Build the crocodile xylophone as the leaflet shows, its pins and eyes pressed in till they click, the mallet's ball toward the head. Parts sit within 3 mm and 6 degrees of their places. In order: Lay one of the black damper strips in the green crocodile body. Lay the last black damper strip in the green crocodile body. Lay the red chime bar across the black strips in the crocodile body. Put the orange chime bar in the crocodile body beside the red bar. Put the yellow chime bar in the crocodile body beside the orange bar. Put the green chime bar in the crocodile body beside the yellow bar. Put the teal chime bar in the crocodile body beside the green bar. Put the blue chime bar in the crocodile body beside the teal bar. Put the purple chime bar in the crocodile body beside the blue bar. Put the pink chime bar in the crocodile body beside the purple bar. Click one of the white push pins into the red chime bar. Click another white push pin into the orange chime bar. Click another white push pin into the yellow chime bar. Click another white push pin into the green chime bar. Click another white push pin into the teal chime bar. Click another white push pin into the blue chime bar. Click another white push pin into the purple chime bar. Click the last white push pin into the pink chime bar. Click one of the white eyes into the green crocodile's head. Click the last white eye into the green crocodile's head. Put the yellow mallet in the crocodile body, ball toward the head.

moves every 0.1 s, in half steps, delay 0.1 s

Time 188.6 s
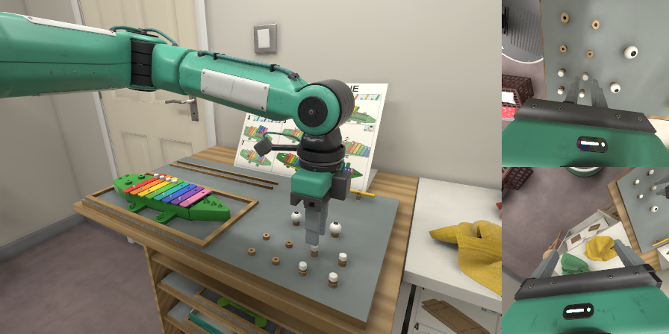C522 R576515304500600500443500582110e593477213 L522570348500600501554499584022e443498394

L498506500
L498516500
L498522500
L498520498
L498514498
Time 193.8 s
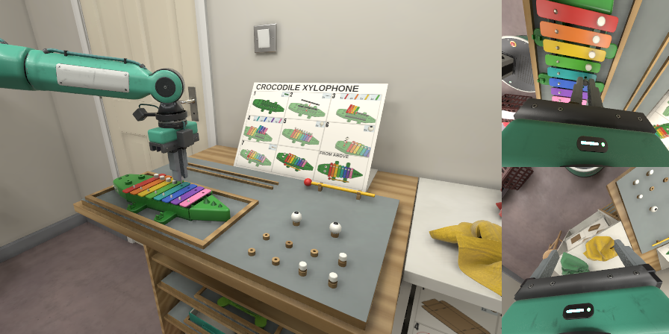C522 R576515304500600500443500582110e593477213 L452565406500600500554500584010e362495384

L498508496
L500508496
L500510496
L500512496
L500512496
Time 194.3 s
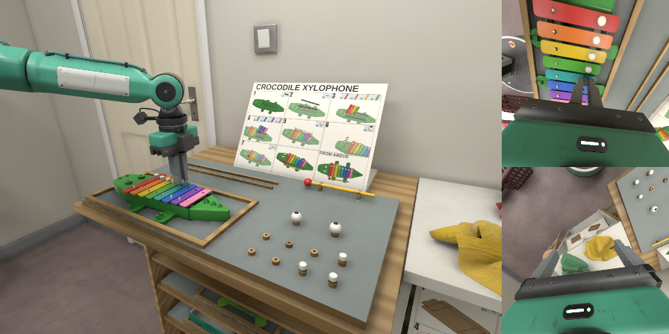C522 R576515304500600500443500582110e593477213 L452568406500600501554499584010e362495384

L498514496
L498518496
L498516496498500500500
hold
hold
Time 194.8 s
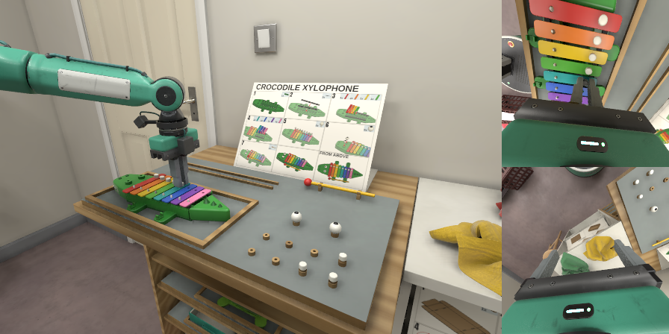C522 R576515304500600500443500582110e593477213 L452569406501600501554499584010e362495385

hold
L498504496
L498498496498500500510
L498498496500500500508
L498496496500500500500
hold
L500494496
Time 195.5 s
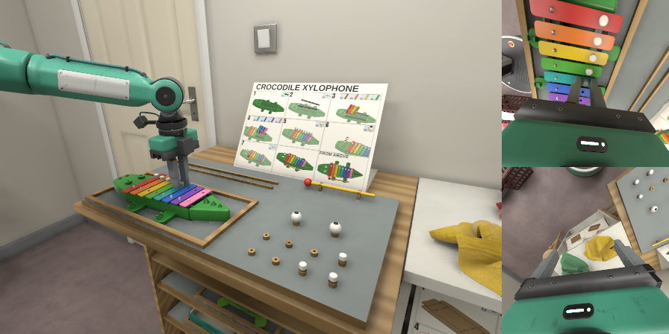C522 R576515304500600500443500582110e593477213 L452570406500600500554500584018e362495384

L502484496
L506474492500500500505
L521476475
L541484455
L562492434
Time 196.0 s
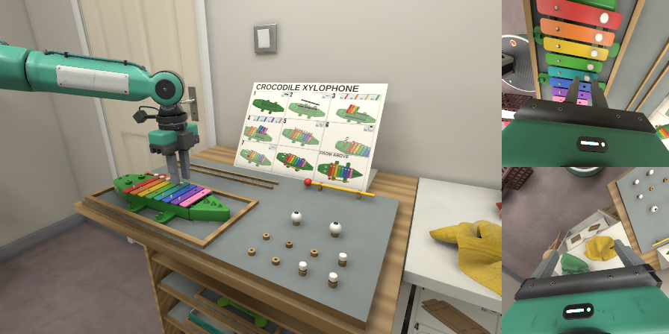C522 R576515304500600500443500582110e593477213 L454566404501600500554500584023e363495385

Re500504502 L573496422e567494536
L577498415
L577496415
L577498413
L577498413e601498533
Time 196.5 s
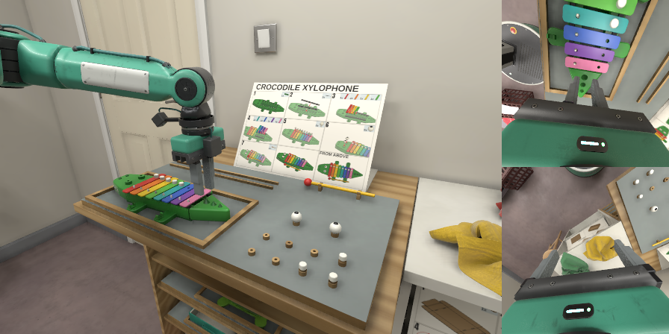C522 R576515304500600500443500583110e593478213 L472565384500600500554500584023e380494393

L577498415e607496526
L577498417
L579498415
L577498415
L577498415e620502500
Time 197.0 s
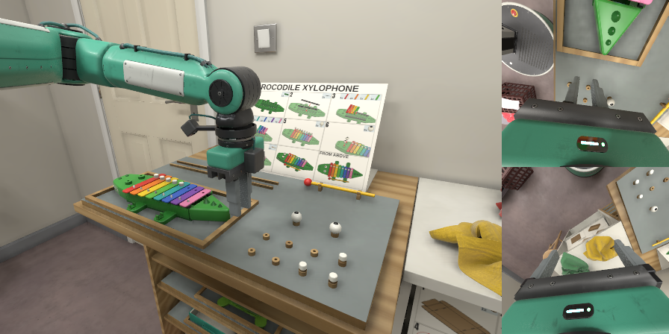C522 R576515304500600500443500582110e593477213 L492565362500600501554500584023e408494398

L577500415e624498492
L571504422
L564510428
L544520448
L525526471
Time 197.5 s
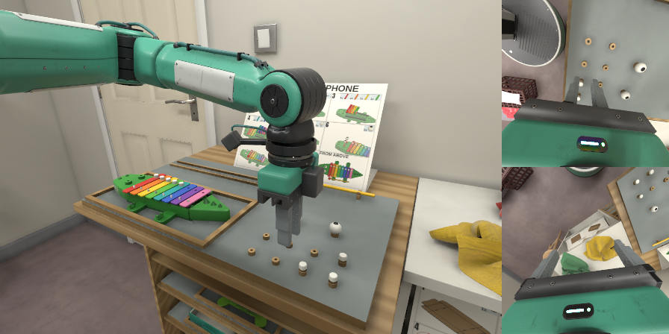C522 R576515304500600500443500582110e593478213 L512566340500600501554500584023e438496396

L508518490
hold
hold
hold
hold
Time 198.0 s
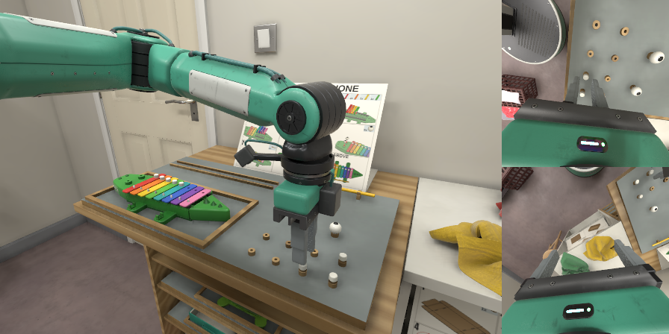C522 R576515304500600500443500582110e593478213 L515570337500600500554500584023e443498394

hold
L498500500
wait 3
L498508500
L498516500
L498520500
L498520498
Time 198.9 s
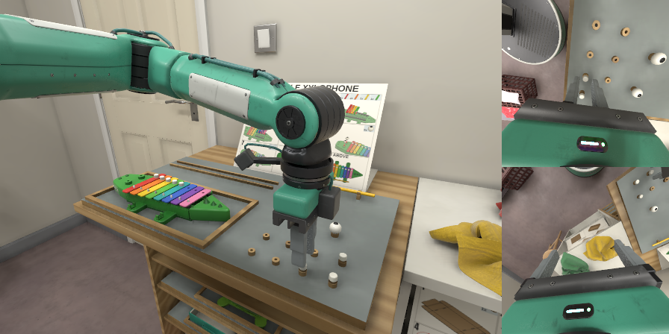C522 R576515304500600500443500582110e593478213 L515572337500600500554500584023e443499394

L498516498
L500508498
L500502500
hold
L498498500502500500477
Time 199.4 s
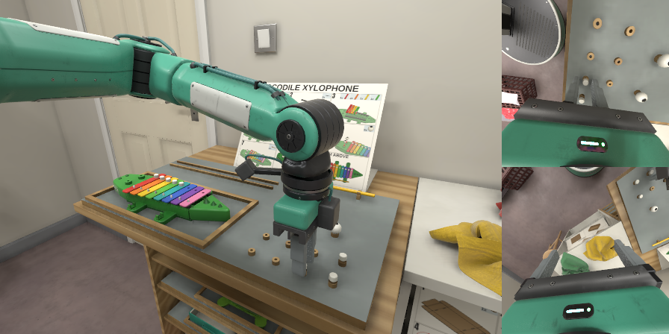C522 R576515304500600500443500582110e593478213 L515576337500600500554500584023e443501394

hold
L498498498
hold
hold
hold
L498484498
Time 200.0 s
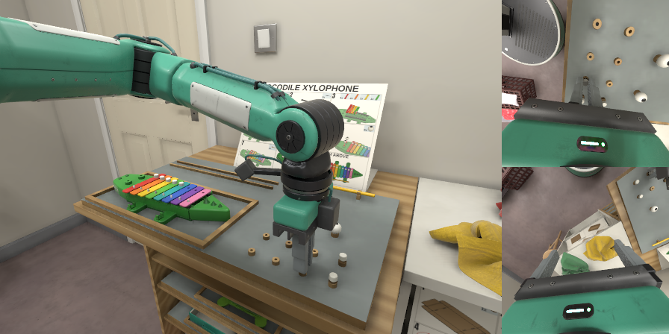C522 R576515304500600500443500582110e593478213 L515576337500600501554499584010e443501394

L496468500
L488448510
L475440525e462464511
L454448548e431464518
L436464566
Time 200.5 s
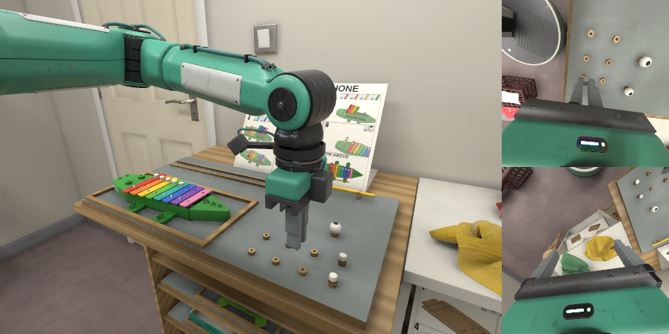C522 R576515304500600500443500582110e593477213 L512565341501600501554499584010e439496395

L425482579
L425492581
L425498581
L425498579
L425498579e396496487
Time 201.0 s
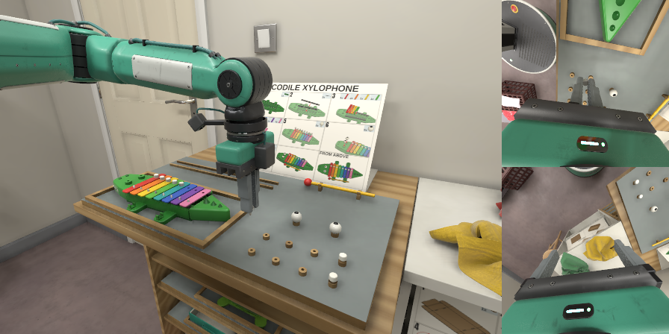C522 R576515304500600500443500582110e593477213 L493562362501600501554499584010e410494399

L425498579e397496483
L427498578500500500500e407500479
L425500579e413504473
L427498578e417500471
L429498576
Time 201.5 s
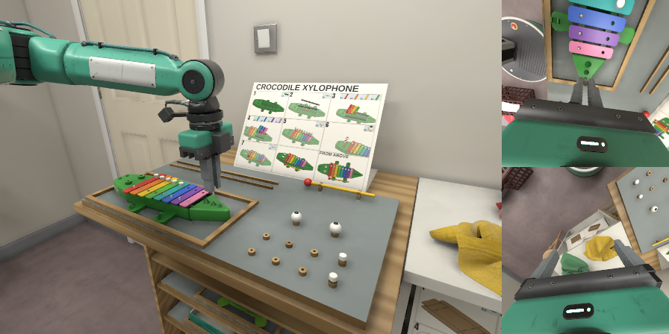C522 R576515304500600500443500582110e593477213 L473562384501600500554500584010e383493394

L430500574
L436504566
L454510548
L471514529
L486510514
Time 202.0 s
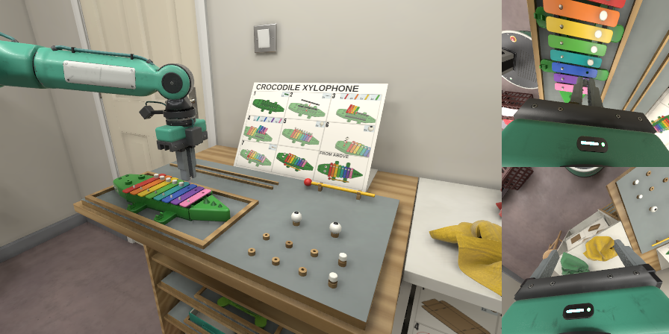C522 R576515304500600500443500582110e593478213 L458563401501600500554500584010e366494387

hold
hold
L500498496
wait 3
L502496496
hold
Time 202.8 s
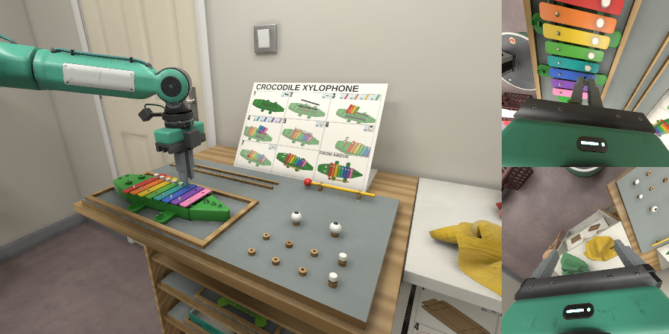C522 R576515304500600500443500582110e593478213 L457565402501600500554499584010e365495386

hold
L500498496
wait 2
L500502496
L500506496
L498508498
L498508498
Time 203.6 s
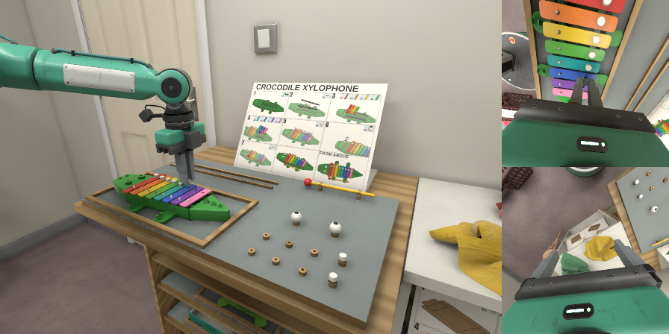C522 R576515304500600500443500582110e593478213 L457565402501600500554499584010e365495386

L500508498
L500508496
L500510496
L500512496
L500512496
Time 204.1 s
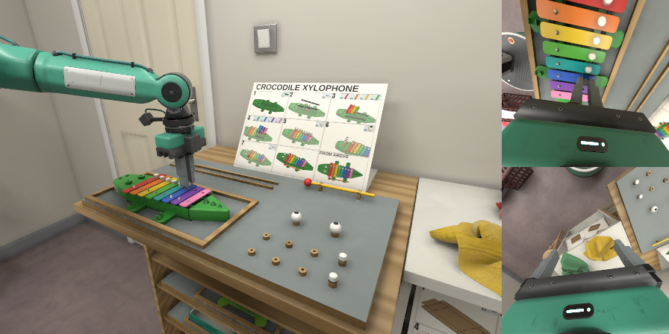C522 R576515304500600500443500582110e593478213 L457568402501600501554499584010e366495386

L498514496
L498518496
L498516496
hold
hold
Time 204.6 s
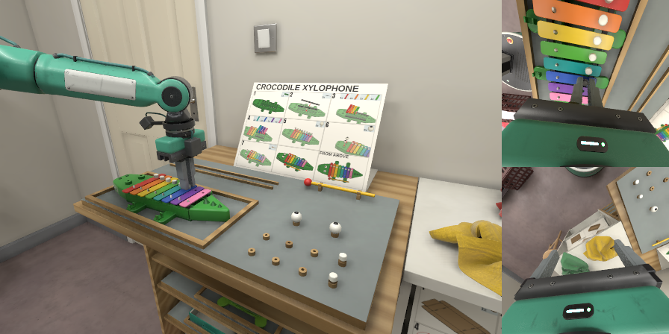C522 R576515304500600500443500582110e593478213 L457569402501600501554499584010e366495387

hold
L498504496
L498500496498500502510
L498498496498500502508
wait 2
L500494496
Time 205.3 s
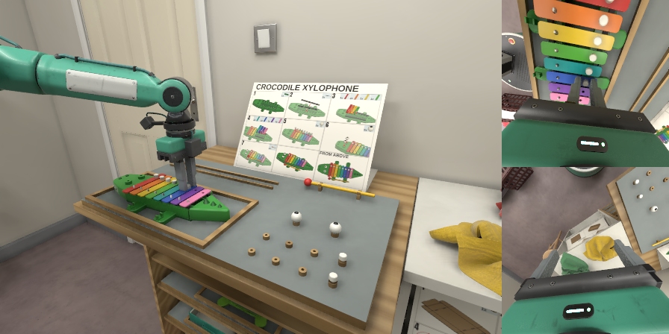C522 R576515304500600500443500582110e593478213 L457570402500600500554500584018e366496387

L502484496
L506472494500500500505
L527474477
L551484458e545492525
L574492440e569494536
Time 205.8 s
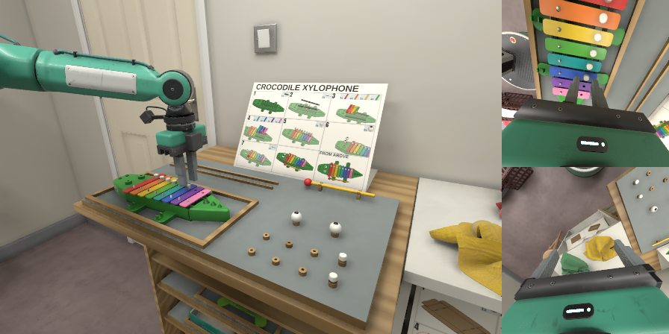C522 R576515304500600500443500582110e593478213 L459566400500600500554500584023e367495387

L586496431e583496537
L592500425e597500537
L594498425e605496533
L592498425e609500528
L590498427e611500520
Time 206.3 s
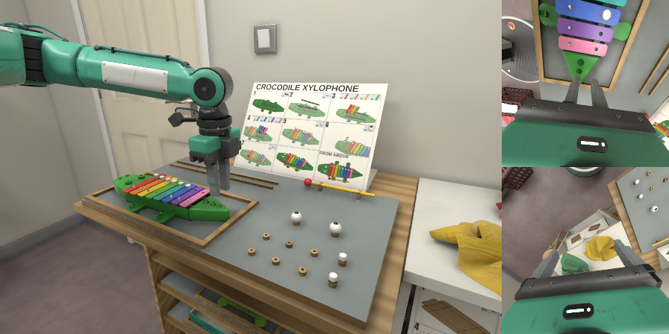C522 R576515304500600500443500582110e593477213 L481565382500600500554500584023e390494396

L592498425e617502516
L592496425e618502508
L592498425e620502502
L590498429
L590498427
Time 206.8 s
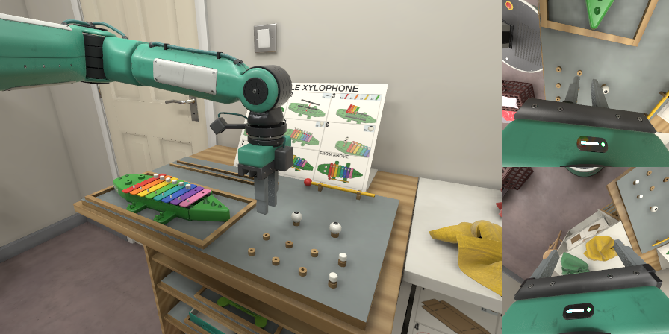C522 R576515304500600500443500582110e593477213 L505565363499600500554500584023e420494398

L590500427
L588504429e611508472
L578510437e599506469
L555520456
L531526473
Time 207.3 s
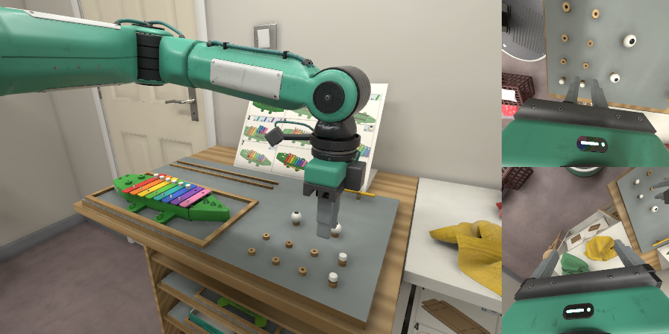C522 R576515304500600500443500582110e593477213 L528566344499600500554500584023e449495392

L510518490
hold
L498500500
hold
hold
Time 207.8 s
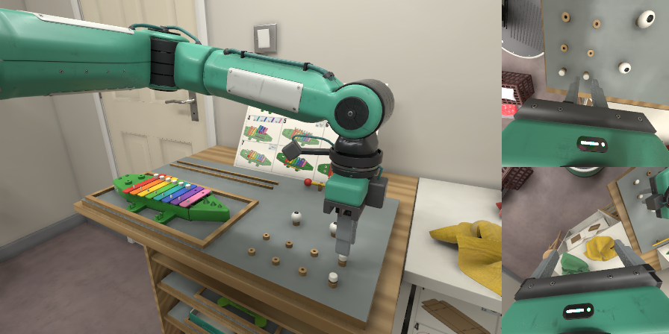C522 R576515304500600500443500582110e593477213 L532570341500600500554500584023e454498390

L498498500
L496498502
hold
L496498502
hold
hold
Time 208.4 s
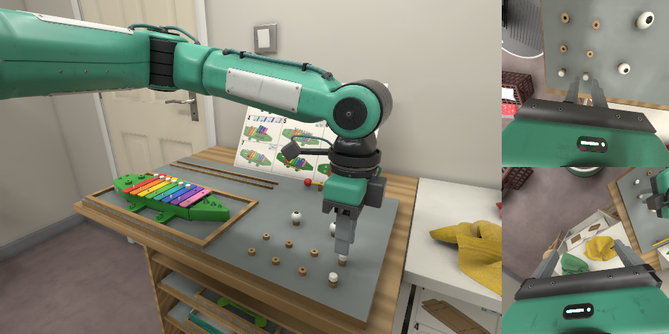C522 R576515304500600500443500582110e593477213 L532570341500600500554500584023e454498390

hold
L498508498
L498516498
L498522498
L498520498
L498514498
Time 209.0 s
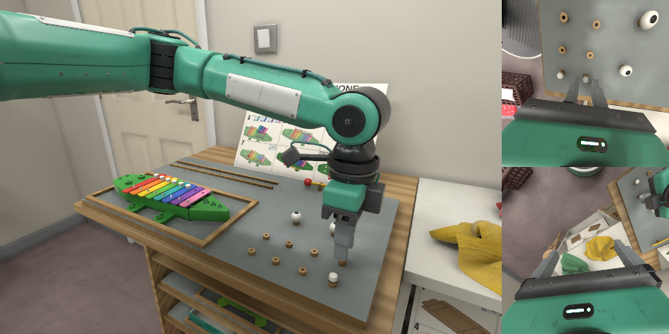C522 R576515304500600500443500582110e593477213 L532573341500600500554500584023e454500390

L498508500
hold
L498500500
L498498498502500498477
hold
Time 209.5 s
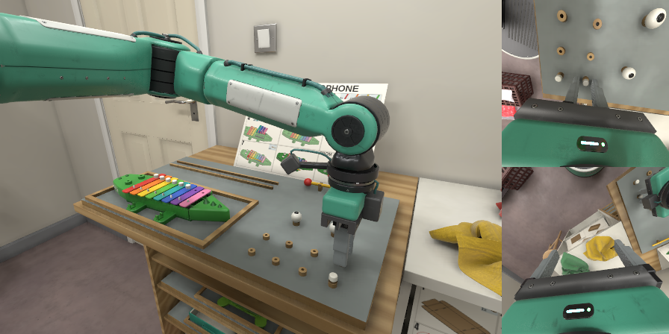C522 R576515304500600500443500582110e593477213 L532576341500600500554500584023e454501390

L498498500500500500500
hold
hold
hold
L498484498
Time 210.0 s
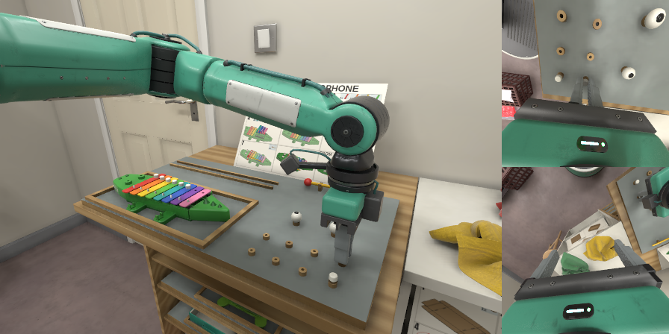C522 R576515304500600500443500582110e593477213 L532576341500600500554500584010e454501390

L496466500
L484446511
L467438523
L443448542e435470524
L422466559e409478529
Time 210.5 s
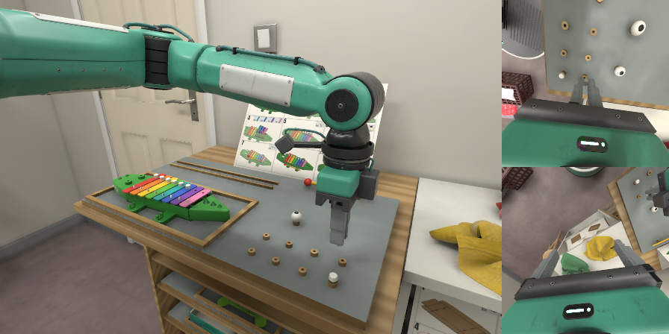C522 R576515304500600500443500582110e593477213 L529566344500600501554499584010e450496392

L412484567e395488526
L408494569e393496520
L410500567e392500514
L410498569e390502508
L412498567e392498500
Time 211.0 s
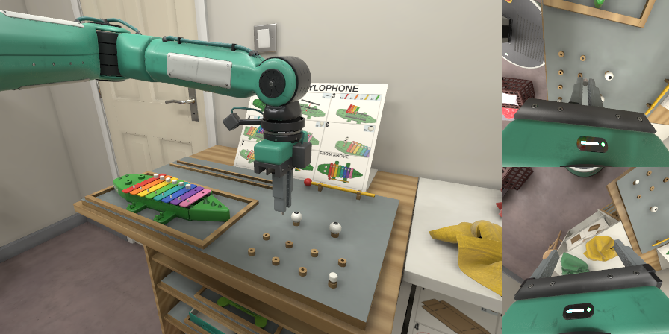C522 R576515304500600500443500582110e593478213 L507562361501600500554499584010e422493398

L412498567e398498493
Re498498504 L410498567e396502489
L410498567e397504483
L410498569e401504475
L412500567e411502473
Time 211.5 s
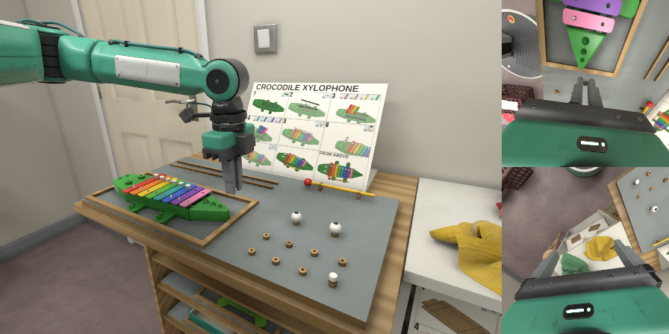C522 R576515304500600500443500582110e592476213 L484562380501600500554500584010e392493396

L418500563
L424502559
L441510542
L465514525
L484510511
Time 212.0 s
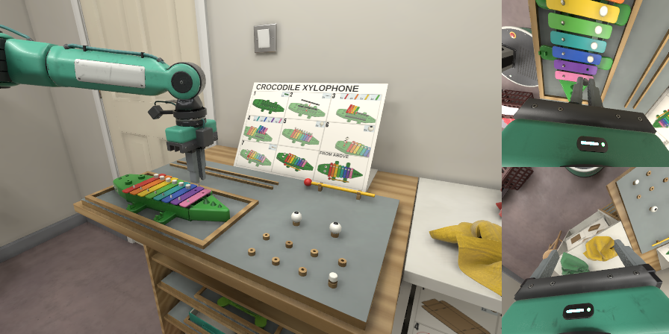C522 R576515304500600500443500582110e592477213 L464563397501600500554500584010e371494389

hold
hold
hold
hold
hold
hold
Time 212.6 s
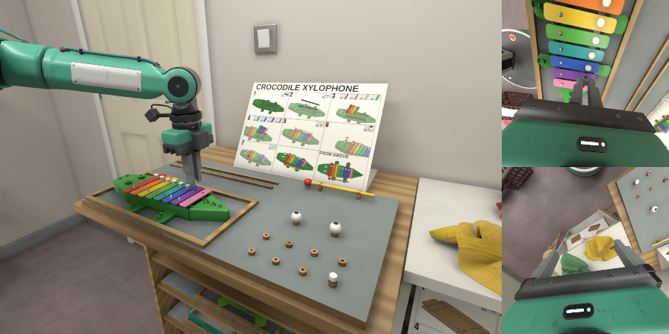C522 R576515304500600500443500582110e593477213 L462565398500600500554500584010e370494388

L502498496
hold
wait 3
L500502496
L500506496
L500508498
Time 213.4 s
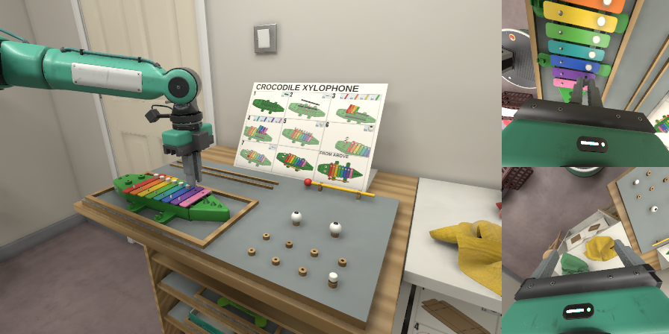C522 R576515304500600500443500582110e593477213 L462565398500600500554500584010e370494389

L498508498
L498508498
L500508496
L500510496
L500512496
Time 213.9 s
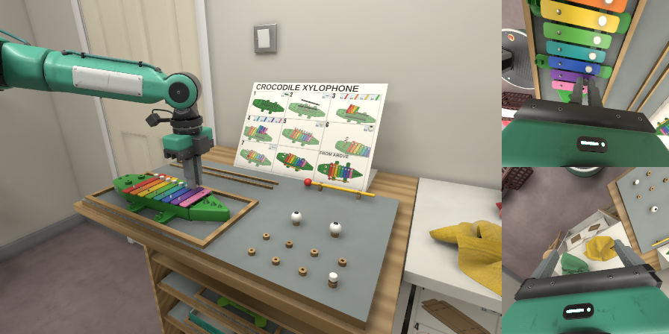C522 R576515304500600500443500582110e593477213 L462567398500600500554499584010e370495389

L500512498
L498514496
L498516496
L498516496
hold
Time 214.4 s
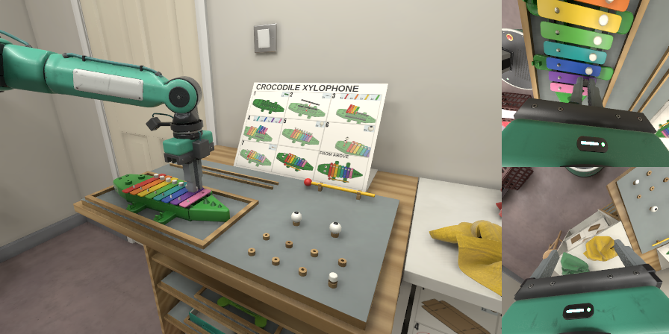C522 R576515304500600500443500582110e592477213 L462569398501600501554499584010e370495389

hold
L498504496
L498498496500498500510
L498496496500498500508
hold
hold
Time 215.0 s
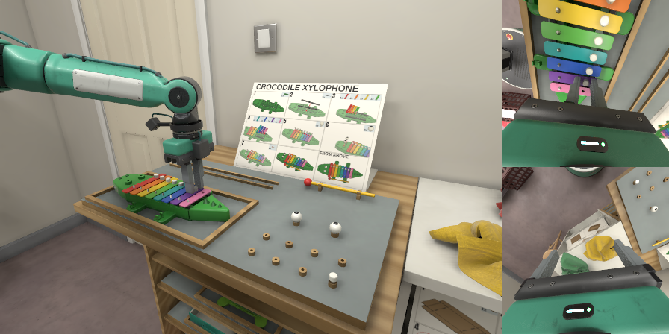C522 R576515304500600500443500582110e592477213 L462569398501600501554499584020e370496389

L500494496
L502484496
L506474494
L521476477500500500504
L541484455e541494521
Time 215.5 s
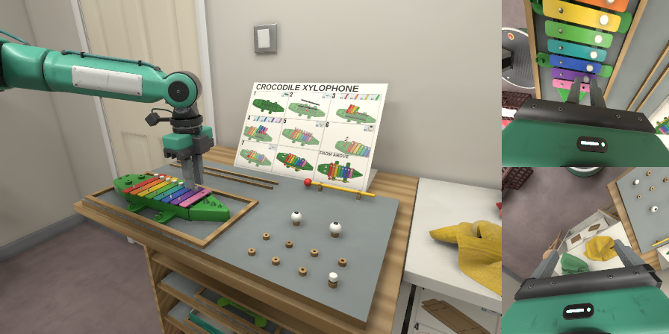C522 R576515304500600500443500582110e593477213 L463566397501600501553499585018e370495389

L560492434e565494530
L573496422e583496531
L577498417e593498531
L579498415
L577498415
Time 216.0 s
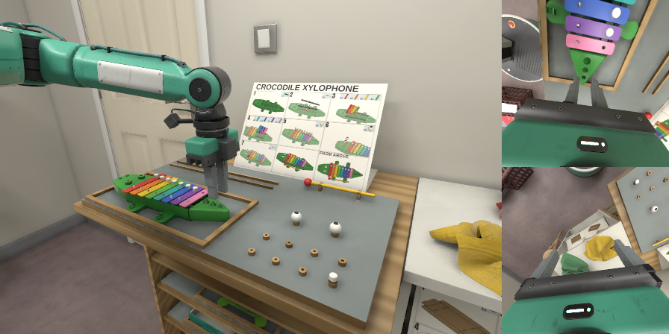C522 R576515304500600500443500582110e592477213 L480565379500600501554499584023e386494395

L577498417
L577498417e614500512
L579500415e618498506
L577498417
L577498417
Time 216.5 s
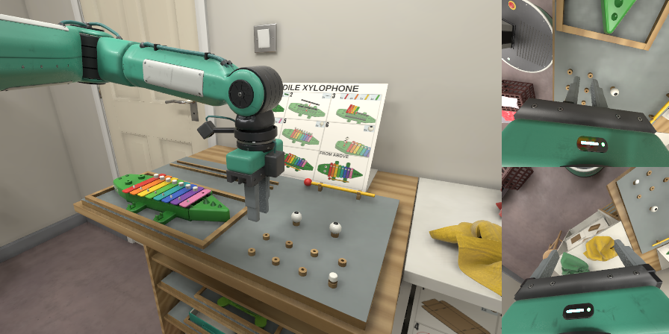C522 R576515304500600500443500582110e592477213 L501565357500600501554499584023e415494399

L575498417
L575500417e615506476
L575504421e611506470
L566510430e595512469
L546520448e569514474
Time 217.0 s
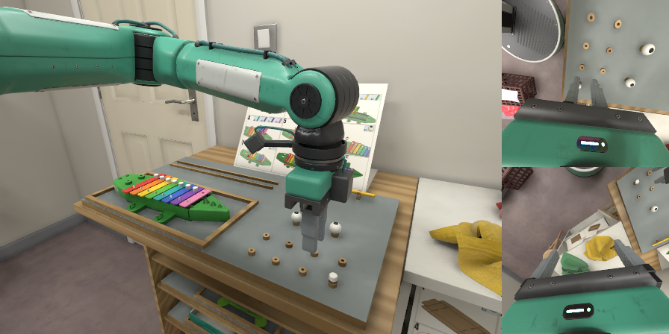C522 R576515304500600500443500582110e592476213 L521566335500600501554499584023e445496393

L523526473e536518485
L508518490
hold
L498498500
L498500500500502500500
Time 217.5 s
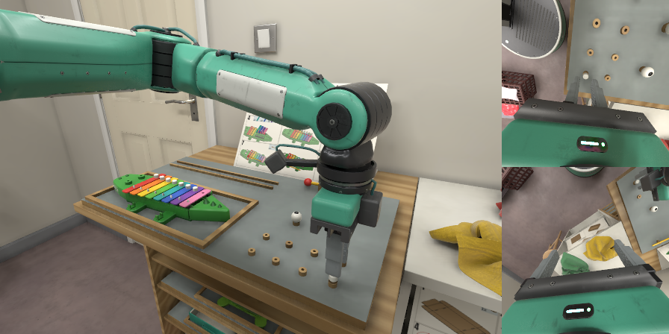C522 R576515304500600500443500582110e592477213 L526570330500600501554499584023e455499389

hold
hold
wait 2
L496498500
hold
L496498500
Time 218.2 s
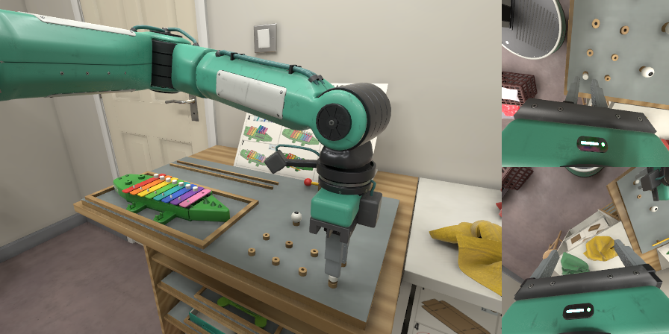C522 R576515304500600500443500582110e592477213 L525570330500600501554499584023e455499389

hold
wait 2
L498508500
L498516500
L498522500
L498520500
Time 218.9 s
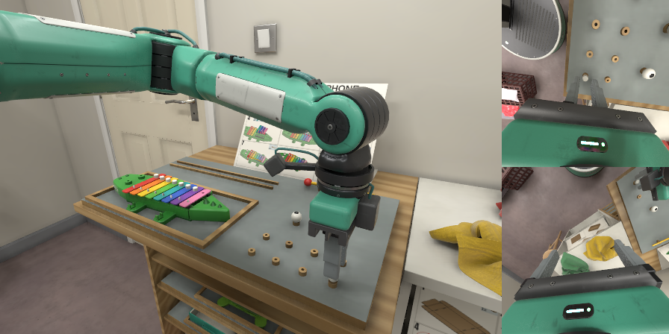C522 R576515304500600500443500582110e592477213 L525572330500600501554499584023e455500390

L498516498
L498508498
hold
hold
L498498500500500500477
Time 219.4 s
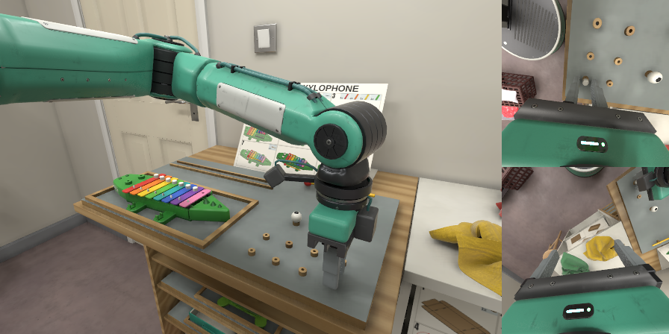C522 R576515304500600500443500582110e592477213 L525576330500600501554499584023e455502389

hold
hold
hold
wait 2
L498484500
L496468502
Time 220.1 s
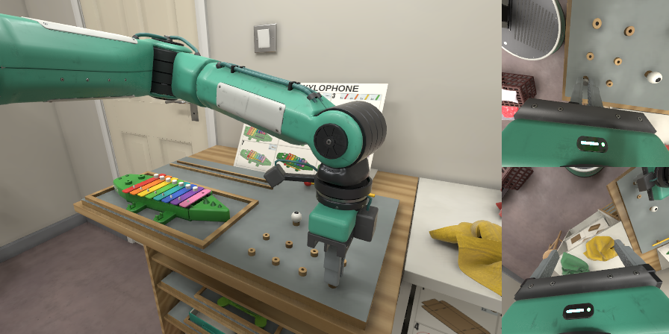C522 R576515304500600500443500582110e592477213 L525576330500600501554499584010e455502389

L488450510
L475440523
L453448546e435466526
L436466566e413476529
L425482577e395488528
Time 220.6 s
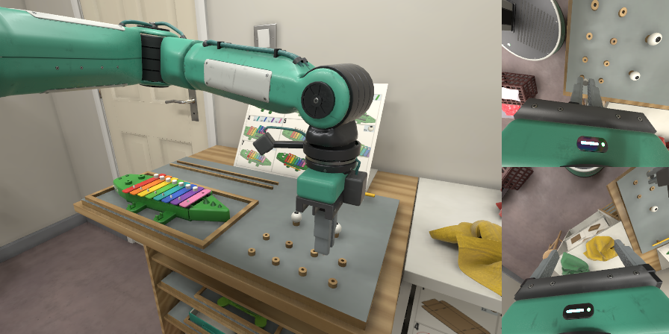C522 R576515304500600500443500582110e592477213 L520564336500600501554499584010e447495393

L423492579e393496522
L423498579e392498516
L425498577e390500510
L425500579e390498504
L427500576e398500497
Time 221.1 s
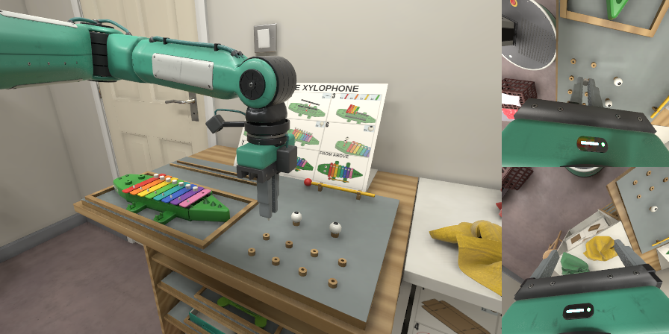C522 R576515304500600500443500582110e593476213 L501562357500600500554499584010e418493399

L427498576e400498489
L425498577e403498485
L427498576
L427498576
L430500574
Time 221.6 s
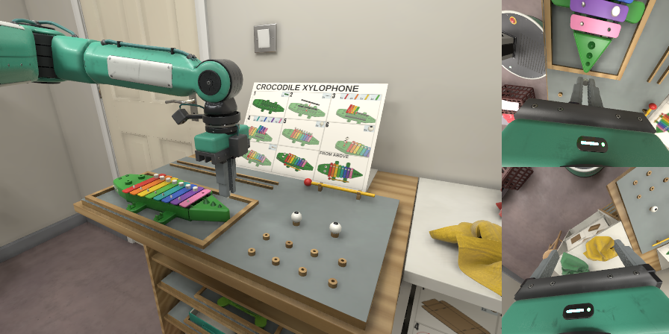C522 R576515304500600500443500582110e592477213 L482562378500600500554500584010e390493396

L436504566
L453510546
L471514529
L486510512
hold
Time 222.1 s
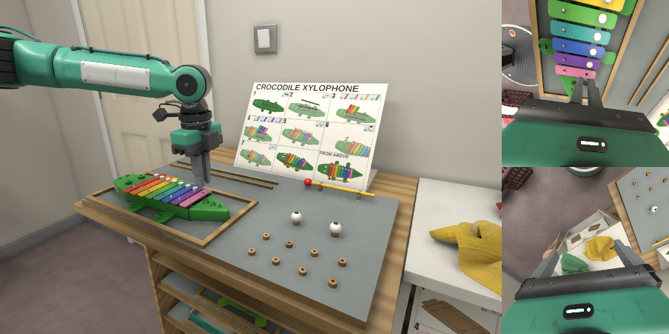C522 R576515304500600500443500582110e592477213 L468564394500600500554500584010e375494391

hold
hold
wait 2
L502498494
L504496494
L502496496
